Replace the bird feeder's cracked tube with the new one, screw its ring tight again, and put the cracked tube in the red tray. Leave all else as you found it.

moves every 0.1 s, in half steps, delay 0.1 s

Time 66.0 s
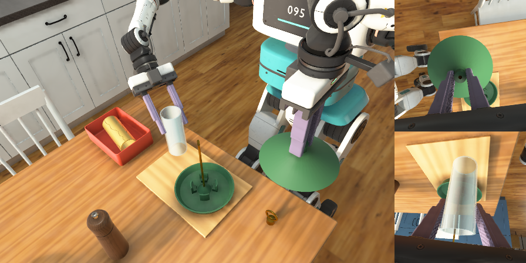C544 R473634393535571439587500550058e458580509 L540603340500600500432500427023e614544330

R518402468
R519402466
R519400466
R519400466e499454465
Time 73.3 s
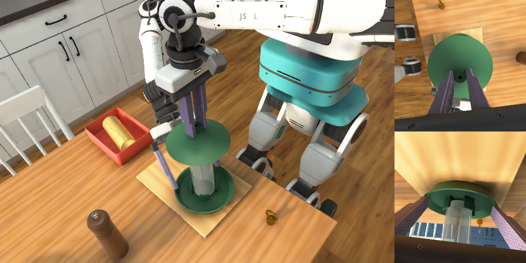C544 R486663370536570438586501551128e456593483 L490613363500600500432500427023e563547350

L499542499e498514493
L499538499e498510496
L500530500e498508496
L500524500e498508496
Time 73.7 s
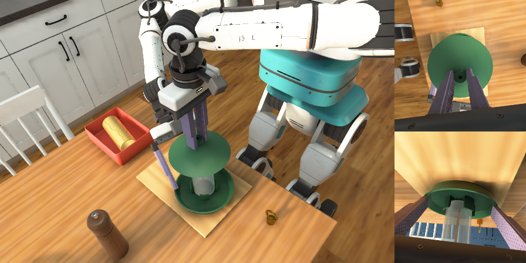C544 R486663370536570438586501551128e456593483 L490622363500600500432500427023e563550348

L499518499e500508497
L499512499e499506499
Le500502500
hold
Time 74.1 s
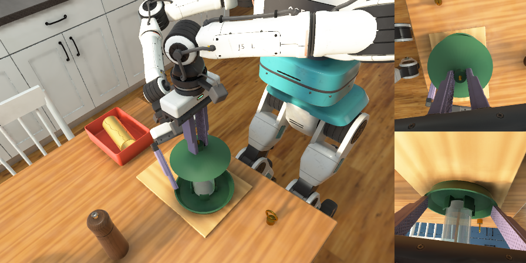C544 R486663370536570438586501551128e456593483 L490625363500600500432500427023e563551348

hold
L499500499
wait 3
L499504499500500500532
L499506499
L500508500
hold
hold
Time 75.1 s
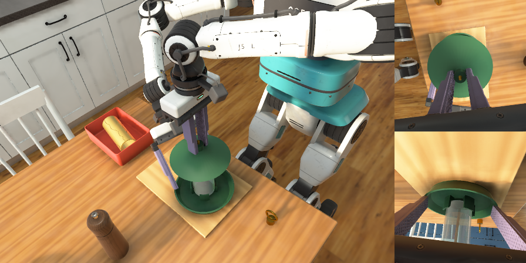C544 R486663370536570438586501551128e456593483 L490625363500600500432500427042e563551348

hold
hold
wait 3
L499498499
L499488499
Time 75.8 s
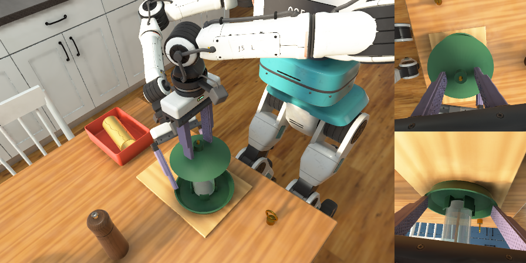C544 R486663370536570438586501551128e456593483 L490625363500600500432500427055e563551348

L500472497
L504454496
L514452491
L534464480
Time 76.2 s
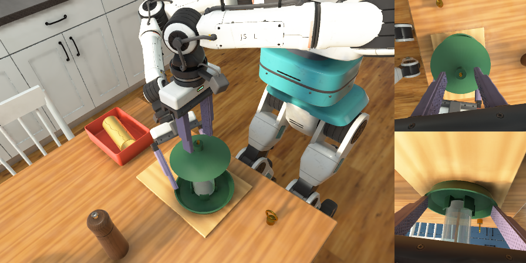C544 R486663370536570438586501551128e456593483 L491617362500600499432499427055e565548348

L553486467
L571504456e569488455
L581516451e579492453
L583518451e581500454
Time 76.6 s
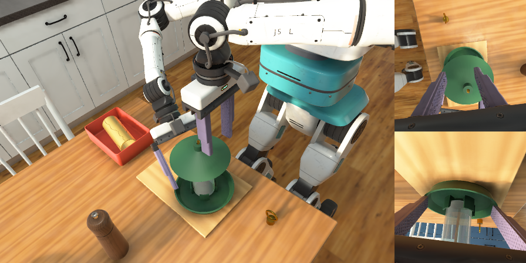C544 R486663370536570438586501551128e456593483 L506616354499600499432499427055e579545339

L579522453e578508460
L574530456e573512466
L564544461e561520471
L549562469e542526476
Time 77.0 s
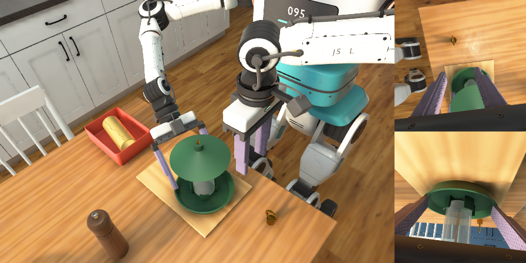C544 R486663370536570438586501551128e456593483 L522623344499600500432499427055e596548331

L537580477e529532480
L529590483e516536482
L523592486e512538484
L520588486e506538487
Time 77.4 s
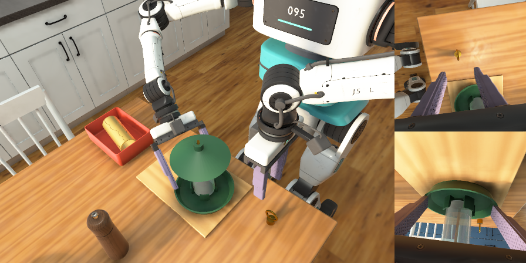C544 R486663370536570438586501551128e456593483 L529641340500600500432500427055e600556326

L516576488e506532490
L512554492e504522493
L507532495
L503514497
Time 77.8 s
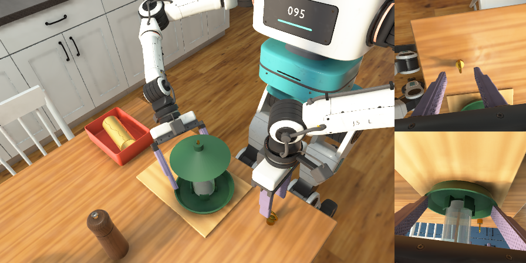C544 R486663370536570438586501551128e456593483 L532653339500600500432500427055e601561325

hold
hold
L499508499500500500478
L499520499
L500536500
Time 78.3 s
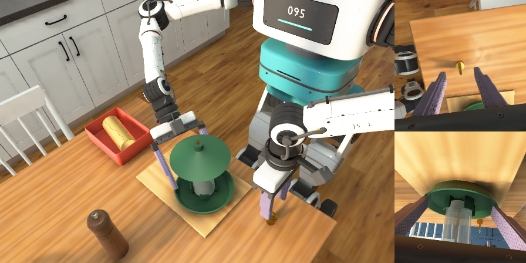C544 R486663370536570438586501551128e456593483 L532655338500600500432500427055e601562324

L497546500500502500500
L497548500
L499542499
L500532500
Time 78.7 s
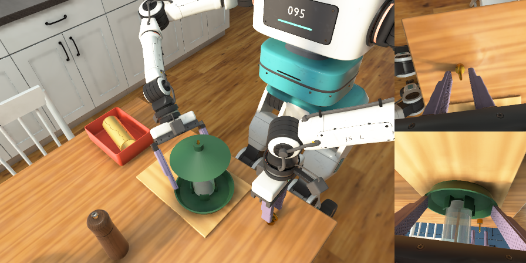C544 R486663370536570438586501551128e456593483 L532664339500600500431500427033e598567324

L500520500
L499508499
hold
L500502500500500500466
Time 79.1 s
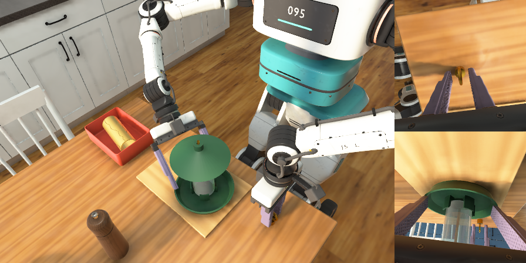C544 R486663370536570438586501551128e456593483 L532668339500600500431500427033e598568324

hold
hold
hold
hold
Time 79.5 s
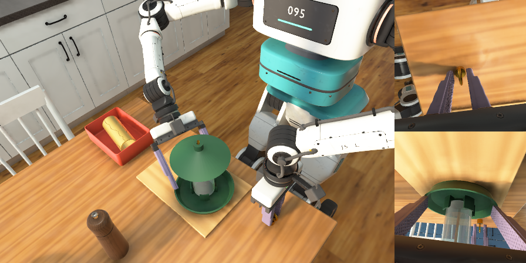C544 R486663370536570438586501551128e456593483 L532668339500600499431499427006e598568324

hold
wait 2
L499492499
L499480499e503484503
L497460500e504476504
